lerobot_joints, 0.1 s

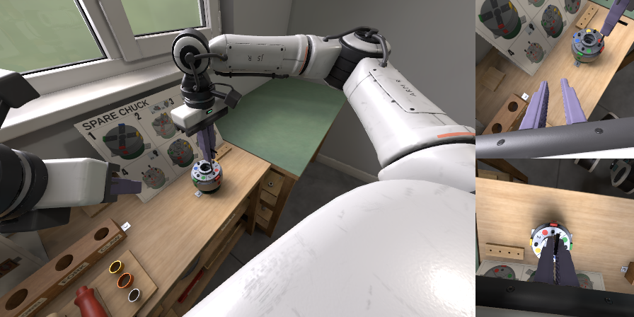R joints 104 39 -94 101 -79 92 -136, 459 -164 178, 1 1 -100, -31 95 0, 5. L joints 85 30 -62 131 -108 99 64, 407 35 242, 47 -27 -84, -50 -87 0, 23. Torso joints 314. Base. Camera 137 -45 505, 58 -40 -71, -56 -83 0
{"right_j1.pos": 103.8, "right_j2.pos": 38.8, "right_j3.pos": -93.7, "right_j4.pos": 100.6, "right_j5.pos": -79.0, "right_j6.pos": 92.2, "right_j7.pos": -136.1, "right_grip.pos": 4, "left_j1.pos": 84.9, "left_j2.pos": 29.7, "left_j3.pos": -62.2, "left_j4.pos": 131.0, "left_j5.pos": -108.2, "left_j6.pos": 99.4, "left_j7.pos": 64.1, "left_grip.pos": 18, "t1.pos": 313.7, "forward.pos": 0.0, "left.pos": 0.0, "turn_left.pos": 0.0}

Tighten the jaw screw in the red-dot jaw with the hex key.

{"right_j1.pos": 103.9, "right_j2.pos": 39.4, "right_j3.pos": -96.0, "right_j4.pos": 101.2, "right_j5.pos": -79.5, "right_j6.pos": 90.2, "right_j7.pos": -130.5, "right_grip.pos": 0, "left_j1.pos": 85.0, "left_j2.pos": 29.7, "left_j3.pos": -62.1, "left_j4.pos": 131.0, "left_j5.pos": -108.1, "left_j6.pos": 99.4, "left_j7.pos": 64.1, "left_grip.pos": 18, "t1.pos": 313.1, "forward.pos": -0.1, "left.pos": 0.0, "turn_left.pos": 0.0}
